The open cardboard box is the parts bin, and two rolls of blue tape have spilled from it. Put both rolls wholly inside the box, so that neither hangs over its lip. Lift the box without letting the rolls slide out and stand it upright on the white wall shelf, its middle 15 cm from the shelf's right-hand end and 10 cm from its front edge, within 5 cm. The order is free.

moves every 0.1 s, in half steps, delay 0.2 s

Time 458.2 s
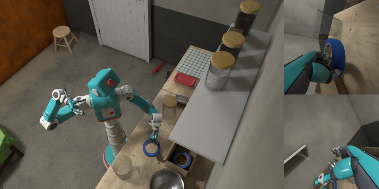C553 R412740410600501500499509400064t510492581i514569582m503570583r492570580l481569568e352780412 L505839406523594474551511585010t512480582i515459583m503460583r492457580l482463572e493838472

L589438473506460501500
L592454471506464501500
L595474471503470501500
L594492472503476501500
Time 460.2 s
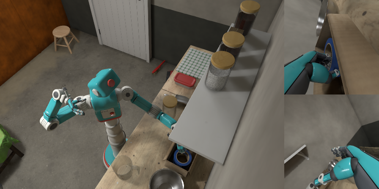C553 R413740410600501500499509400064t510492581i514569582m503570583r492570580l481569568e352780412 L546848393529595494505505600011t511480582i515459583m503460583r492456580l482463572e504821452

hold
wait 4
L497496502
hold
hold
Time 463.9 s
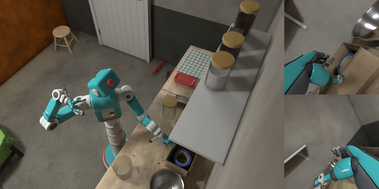C553 R412740410600501500499509400064t510492581i514569582m503570583r492570580l481569568e352780412 L526832393536589472429546554034t510491582i514447583m503447583r491446580l482445572e484840453

hold
hold
L503516501t500503500i500497500m500497500r500497500l500497500
L506534501
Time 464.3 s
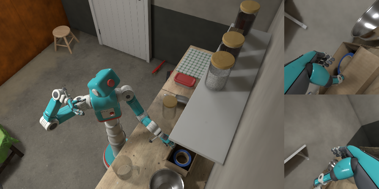C553 R412740410600501500499509400064t510492581i514569582m503570583r492570580l481569568e352780412 L526832393536589472429546554034t510491582i514447583m503447583r491446580l482445572e484840453

L506544501501500502500m500497500
L504546502
L503540501
L503532501
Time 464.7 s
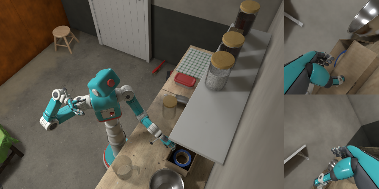C553 R412740410600501500499509400064t510492581i514569582m503570583r492570580l481569568e352780412 L527839393536589473429545554040t510494582i514444583m502444583r491444580l482442572e483841455

L501518502
hold
hold
hold
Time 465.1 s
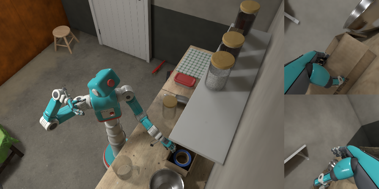C553 R412740410600501500499509400064t510492581i514569582m503570583r492570580l481569568e352780412 L528845393536589473429545554040t510494582i514444583m502444583r491444580l482442572e481842457

hold
L499502503t500495500i500505500m500505500r500505500l500506500
L499504503
Lt500495500m500505500r500505500
L501500502500502500500t500495500i500505500m500505500r500505500l500505500
Lt500496500i500505500m500505500r500505500l500505500
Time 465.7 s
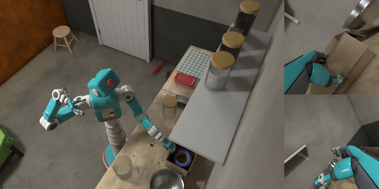C553 R412740410600501500499509400064t510492581i514569582m503570583r492570580l481569568e352780412 L527846393536589473429545554032t510490582i514448583m503448583r491448580l482448572e481843457

Lt500496500i500505500m500505500r500505500l500505500
L499498503500502500500t500501500i499500500m500505500r500505500l500505500
Lm500505500r500505500l500503500
Lm500505500r500505500l500499500
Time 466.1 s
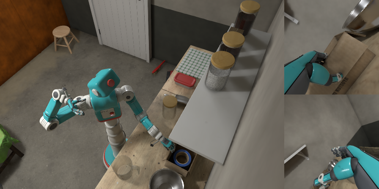C553 R412740410600501500499509400064t510492581i514569582m503570583r492570580l481569568e352780412 L528846392535589473429545555025t510487582i514452583m503454583r491453580l482453572e481843457

L499500503499502498500m500505500r500505500
Lt500494499i500503499m500502499l500501500
L499498503498502501500t501483496i500509498m500504498r501503499l500501500
Lt502474491i500514496m500507496r501505498
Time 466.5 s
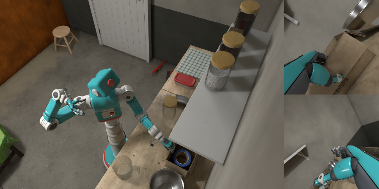C553 R412740410600501500499509400064t510492581i514569582m503570583r492570580l481569568e352780412 L528846392536589472431545556024t510488582i513451583m502457584r491458581l482453572e481843458

L498494504t503472489i500513496m501509496r501506498l500502500
L493474504i500512497m501510496
L487452506
L467436518500500500500t501477490i500512497m500511495r501507497l500502500
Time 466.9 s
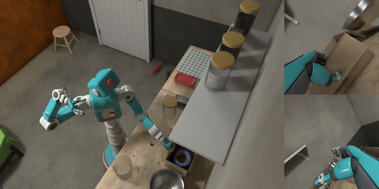C553 R412740410600501500499509400064t510492581i514569582m503570583r492570580l481569568e352780412 L527845393534590472430544556017t511483581i514456582m503458583r492459581l482454572e482843458

L444434535502500503500i500512496
L430440543501502506500
L426448544500502507500
L420460538500502507500t499477490r500505498l500502500
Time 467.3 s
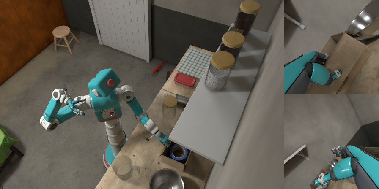C553 R412740410600501500500509400064t510492581i514569582m503570583r492570580l481569568e352780412 L517831398532591473429542557014t512482581i514456582m502459583r492460580l482457572e481842456

L416472531501502506500
L410488518501502506500e487504494
L410500507500502504500e485504495
L420502500502502503500t498477490l500501500e478504488
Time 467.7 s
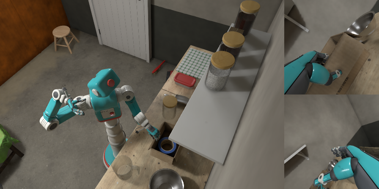C553 R412740410600501500499509400064t510492581i514569582m503570583r492570580l481569568e352780412 L502826404527592473428538558014t512482581i514456582m502459583r492461580l482458572e477843455

L437498497
L463498497
L487498501498500501500
Ll501502500
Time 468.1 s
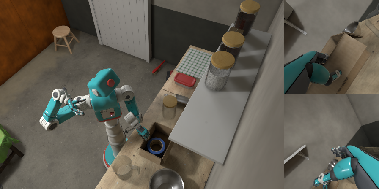C553 R412740410600501500499509400064t510492581i514569582m503570583r492570580l481569568e352780412 L487826404524593474428535559014t512482581i514457582m502459583r492460580l482459572e473844453

hold
hold
hold
Lt497477490
hold
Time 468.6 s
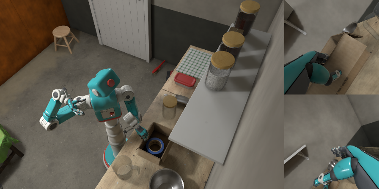C553 R412740410600501500499509400064t510492581i514569582m503570583r492570580l481569568e352780412 L486826404523594473427535559014t512482581i514457582m502459583r492460580l482460572e472844452

hold
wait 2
R499498503
R500492504e502496499 L499500503e500496507
R500484504e500486500 Le498490515
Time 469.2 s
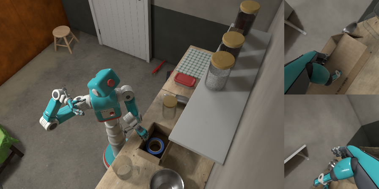C553 R412740410600501500499509400064t510492581i514569582m503570583r492570580l481569568e352780412 L486826404523594473427535559014t511482581i514457582m502459583r492460580l482459572e472844452

R500476504e500480500 Le496484524
R500470504e500474500 Le497478530
R502464503e500468500 Le495474534
R502460503e500464500 Le494468536
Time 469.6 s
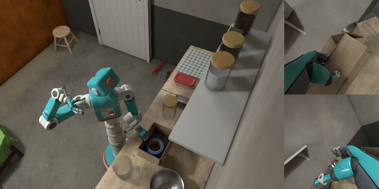C553 R412737410600501500500509400064t510492581i514569582m503570583r492570580l481569568e352777412 L486826404523594473427535559014t511482581i514457582m502459583r492460580l482459572e471842455

R502460503e500464500 Le496466535
R500460504e498464501 Le497464533
R499460503e498464501 L501498502t497477490i499510496l501503499e497464530
R501462502e500466500 Le497464525
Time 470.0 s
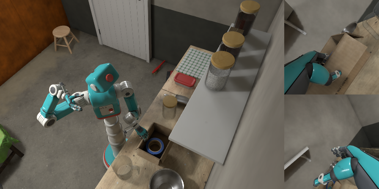C553 R412729410600501500500509400064t510492581i514569582m503570583r492570580l481569568e352769412 L486827404523594473427535559014t511482581i514457582m502459583r492460580l482459572e470836463

R501468502e500472500 L501496502499500498500e498470520
R501474502e500478500 Le498476513
R499480503e500484500 Le498482508
R500488504
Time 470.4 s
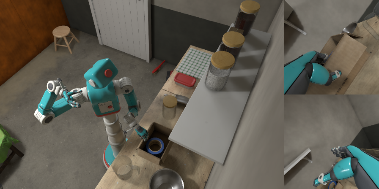C553 R412721410600501500500509400064t510492581i514569582m503570583r492570580l481569568e352762413 L486826403523594473427535559014t511482581i513457582m502459583r492461580l482460572e470829469

L500496504
hold
hold
Lt496477490i500510497m502510494l501501499
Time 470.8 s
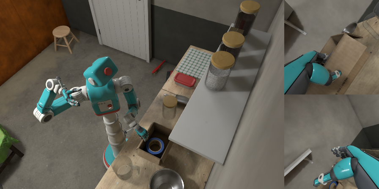C553 R412719410600501500499509400064t510492581i514569582m503570583r492570580l481569568e352759413 L486826403523594473427535559014t511482581i513457582m502459583r492461580l482460572e469827470

hold
hold
R501496502 L499494503m499509495l500501500
R501490502e500492500 L499488503e511486498
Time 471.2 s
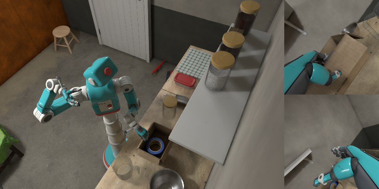C553 R412719410600501500499509400064t510492581i514569582m503570583r492570580l481569568e352759413 L486826404523594473427535559014t510483581i513457582m504459583r492460580l482459572e470827470

R500482504e500484500 L501480502e513476499
R501474506e498478501 L501474502e508472497
R500470504e500472500 L499468503e501470497
R499462503e500466500 L499460503e501462497
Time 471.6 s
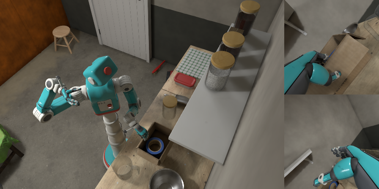C553 R412717410600501500500509400064t510492581i514569582m503570583r492570580l481569568e352757413 L486824403523594473427535559014t509483581i513458582m502459583r492460580l481459572e471824470

R499456503e502460499 L499454503e501456497
R502450503e503454501 L502450503t499477490i500509497m501510495r501506498l501503499e500456496
R502444503e506450499 L502444503e501456490
R500450504e504456500 L499448503e500458493
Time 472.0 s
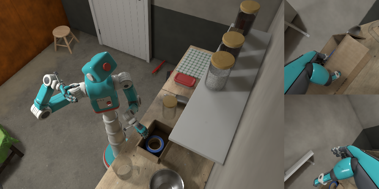C553 R412709410600501500500509400064t510492581i514569582m503570583r492570580l481569568e352750413 L486817403523594473427535559014t509483581i513458582m502459583r492460580l481459572e471817470

R500454504e502460499 L499452503e500458496
R500458504e500460500 L499456503e501458497
R500458504e500460500 L501456502e501458497
R499460503e500464500 L502458503e500458500
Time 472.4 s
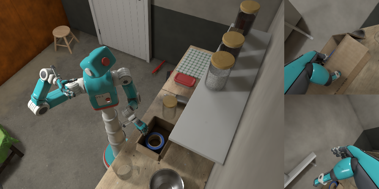C553 R412699410600501500500509400064t510492581i514569582m503570583r492570580l481569568e353740413 L486806403523594473427535559014t509483581i513457582m503459583r492460580l481459572e471808469

R501458502e500462500 L500456504t500477490m500509495r500506497l501502500e501458497
R502458503e500462500 L499458503e501458497
R500456504e502460499 L499456503e501458497
R500458504e500460500 L501456502e501458497
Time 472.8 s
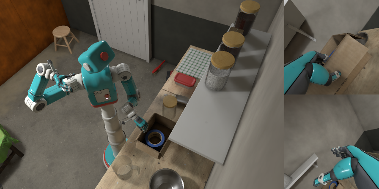C553 R412690410600501500500509400064t510492581i514569582m503570583r492570580l481569568e352731413 L486797404523594473427535559014t509483581i513457582m503459583r492460580l482459572e471799470

R500460504e500462500 L502456503e501458497
R500460504e500462500 L500458504e499458498
R500458504e500462500 L499458503e499458498
R501456502e502460499 L499454503e500456496
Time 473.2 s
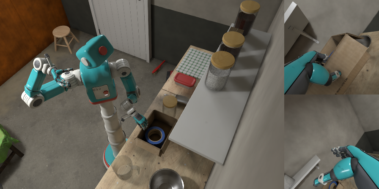C553 R412680410600501500499509400064t510492581i514569582m503570583r492570580l481569568e352720414 L486788403523594473427535559014t510482581i513457582m502459583r491461580l482460572e471788470

R501456502e502460499 L499454503e502456496
R500458504e500460500 L502456503e501456497
R500458504e500460500 L502458503e502458499
R500458504e500462500 L500458504e501458497
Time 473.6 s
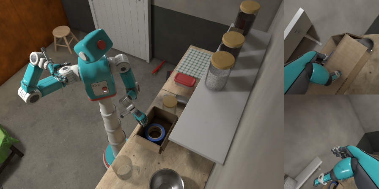C553 R412672410600501500500509400064t510492581i514569582m503570583r492570580l481569568e352714414 L486780403523594473427535559014t510482581i513457582m502459583r491461580l482460572e471781470

R500460504e500462500 L499458503e501458497
R500456504e502460499 L499454503e500458496
R502456503e502460499 L499454503e500458496
R502458503e502462499 L500458504e501458497
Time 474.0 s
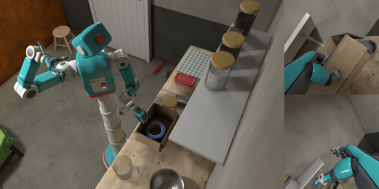C553 R412664410600501500500509400064t510492581i514569582m503570583r492570580l481569568e352705414 L486771403523594473427535559014t510482581i513457582m502459583r491461580l482460572e471772470

R500458504e502462499 L502458503i501509497r501505498l500502499e501458497
R500458504e500462500 L502458503e501458497
R500458504e500462500 L499456503e500458496
R500458504e502462499 L499456503e500458496
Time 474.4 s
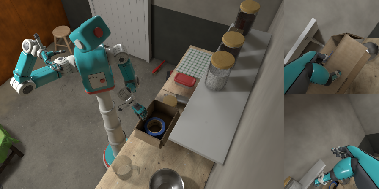C553 R412655410600501500500509400064t510492581i514569582m503570583r492570580l481569568e352696414 L486762403523594473427535559014t510482581i513457582m502459583r491461580l482460572e471764470

R500458504e502462499 L499456503e500458496
R499458503e502462499 L500456504e501458497
R500458504e502460499 L500456504e501458497
R500458504e502460499 L502456503e502458496
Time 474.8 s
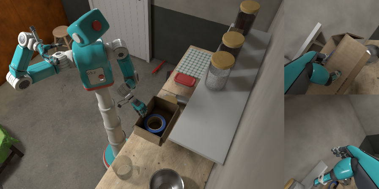C553 R412646410600501500500509400064t510492581i514569582m503570583r492570580l481569568e352688414 L486754403523594473427535559014t510482581i514457582m502459583r491461580l481460572e471755470

R502458503e502462499 L502458503e501458497
R502458503e500462500 L500458504e501458497
R500458504e500462500 L499456503e500458496
R500458504e502462499 L499456503e500458496
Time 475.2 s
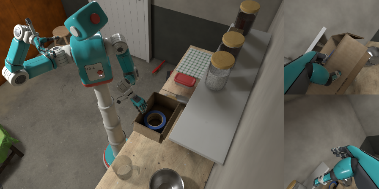C553 R412638410600501500499509400064t510492581i514569582m503570583r492570580l481569568e352679414 L486745403523594473427535559014t510482581i514457582m502459583r491461580l481460572e471746470

R500462504e499464498 L500460504e500458500
R500468504e496468500 L500466504e500458504
R500476504e496476500 L500474504e501464502
R500482504e499484498 L500482504e500478500
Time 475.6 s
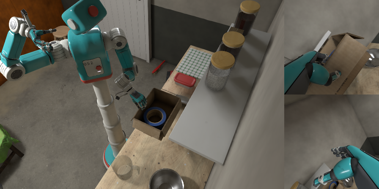C553 R412629410600501500500509400064t510492581i514569582m503570583r492570580l481569568e352670414 L486737403523594473427535559014t510482581i514457582m502459583r491461580l481460572e471737470

Re502492499 L500488504e500490496
hold
L501496502
hold
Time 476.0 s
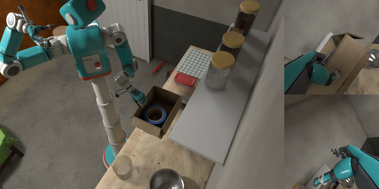C553 R412626410600501500499509400064t510492581i514569582m503570583r492570580l481569568e351666414 L486733404523594473427535559014t510482581i514457582m502459583r491461580l481460572e471732471

Lt500477491l502502500
hold
L500494504
L501472506
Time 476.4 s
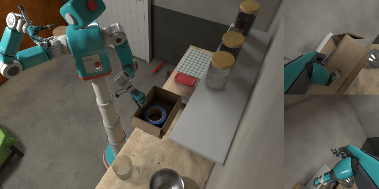C553 R412626410600501500499509400064t510492581i514569582m503570583r492570580l481569568e351667414 L486733403523594473427535559014t510482581i514457582m502459583r491461580l481460572e471732471

L501446506
L503418505
L506400506502502499500
L506390506
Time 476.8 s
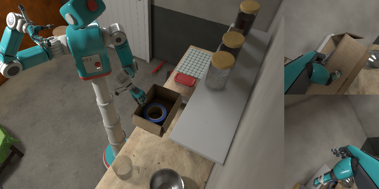C553 R412625410600501500499509400064t510492581i514569582m503570583r492570580l481569568e351666414 L486728404523594473427535559014t510482582i514457582m502460583r491461580l482460572e471732468

L509388504e474458391
L531404497500500500500e461452399
R499498506 L554426488e486448421
L578456477l500502499e521458454
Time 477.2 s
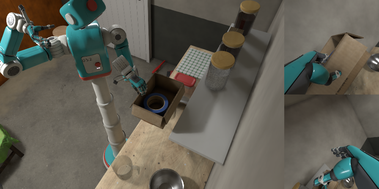C553 R412626410600501500499509400064t510492581i514569582m503570583r492570580l481569568e351666414 L488706404523594474428534560014t510482582i514457582m502460583r491461580l482460572e471726449

L596484469
L604500463e552478496
L603504462e566476508
L600506456e563470506
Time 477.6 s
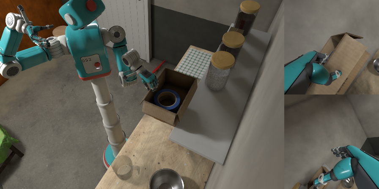C553 R412625410600501500499509400064t510492581i514569582m503570583r492570580l481569568e351666414 L505696397522594475428533561014t511482582i514457582m502460583r491461580l482460572e475716438

L596506454
L592506452
L586508453
L563520465
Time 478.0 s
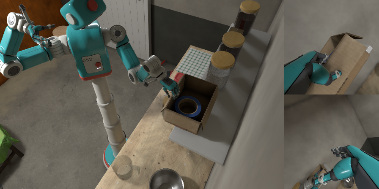C553 R413625410600501500499509400064t510492581i514569582m503570583r492570580l481569568e351666415 L526698387522594475428533561014t511482582i514457582m502460583r491461580l482460572e486708437

L538534481
R497498507 L516532495
L502520503499500498500
L497508507
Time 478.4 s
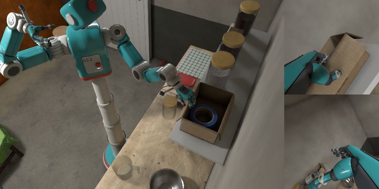C553 R413625410600501500499509400064t510492581i514569582m503570583r492570580l481569568e351666415 L538702380522594474428533561014t511482582i514457582m502460583r491461580l482460572e489704437

Lt498477491m501509496r501505498
hold
hold
hold
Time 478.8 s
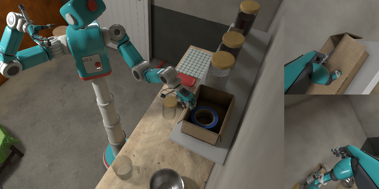C553 R412625410600501500499509400064t510492581i514569582m503570583r492570580l481569568e351666415 L538705380522594474428533561014t511482582i514457582m502460583r491461580l482460571e489705437

L498504504500500500500t498487496i500506498m500505498r500503499l500501500
L496506505t500499500i500501500m500501500r500501500l500501500
Lt500502500i500498500m500498500r500498500l500498500
Lt500504500i500496500m500496500r500496500l500497500
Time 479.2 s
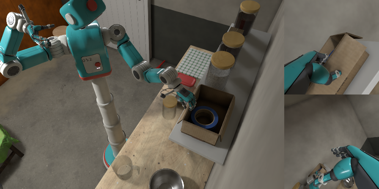C553 R412625410600501500499509400064t510492581i514569582m503570583r492570580l481569568e351666415 L538705380522594474428533561014t511482582i514457583m503459583r492461580l482460571e489705437

Lt499509500i500491500m500489500r500491500l499490500
L498498504t499513500i500487500m500486499r500486500l499484500
L497480507t499510500i500492500m500490499r500489500l499487500
L495458508t500504500i500497500r500493500l501493500
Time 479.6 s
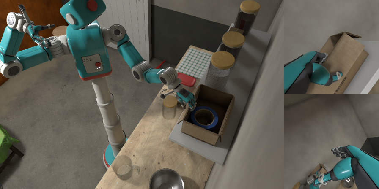C553 R412625410600501500499509400064t510492581i514569582m503570583r492570580l481569568e351666414 L538706380522594475428533561023t511486582i514452583m503454583r491457580l482457572e489706437

L486442511t500499500l501498500
L474440519
L451458531i500501500m500501500
L432478542
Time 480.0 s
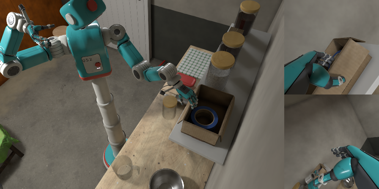C553 R412625410600501500499509400064t510492581i514569582m503570583r492570580l481569568e351666415 L537699381522594474428533561040t510495582i514444583m503444582r491445580l481444572e490703436

L422490549
L422494549
L432498542
L447498533
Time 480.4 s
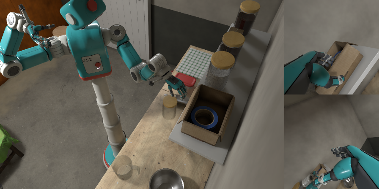C553 R412625410600501500499509400064t510492581i514569582m503570583r492570580l481569568e351666415 L525693388522594474428534561038t510493582i514445583m503445582r491445581l482443572e486707436

L472500520
L491500508
hold
hold
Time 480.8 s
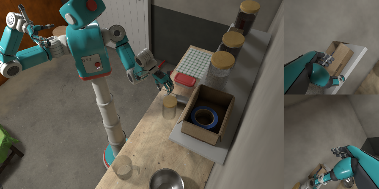C553 R412625410600501500499509400064t510492581i514569582m503570583r492570580l481569568e351666414 L513692395522594474428534561038t510493582i514445583m503445582r491445581l482443572e482712437

hold
hold
hold
L500498507
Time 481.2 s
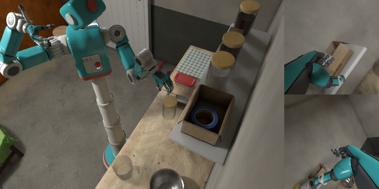C553 R412625410600501500500509400064t510492581i514569582m503570583r492570580l481569568e351666414 L513692395522594474428533561038t510493582i514445583m503445582r491445581l482443572e482712437

hold
hold
hold
hold
hold
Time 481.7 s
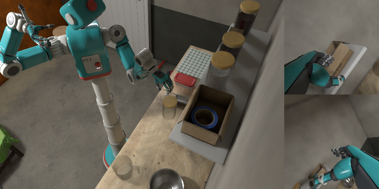C553 R412625410600501500499509400064t510492581i514569582m503570583r492570580l481569568e351666415 L513692395522594474428534561038t510493582i514445583m503445582r491445581l482443572e482712437

hold
hold
hold
hold
